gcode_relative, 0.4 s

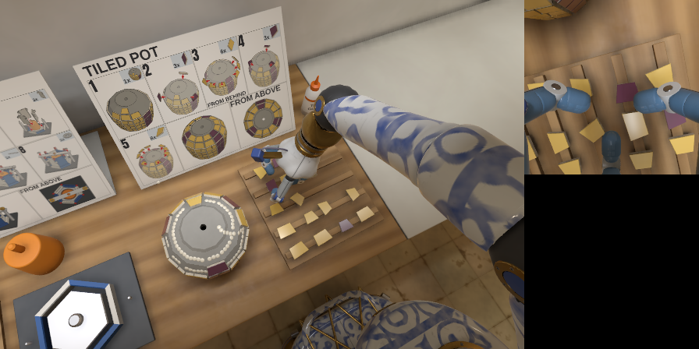R 560 126 73, 2 31 -95, 71 -67 -21, 41, tips 0 -28 133, 25 15 132, -25 14 133. Base. Camera 355 304 713, 34 -22 -91, -44 -90 5

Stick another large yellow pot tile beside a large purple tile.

G91 G1 X16.0 Y-27.7 Z-14.2 A-13.5 B-1.8 C30.8 S41.3
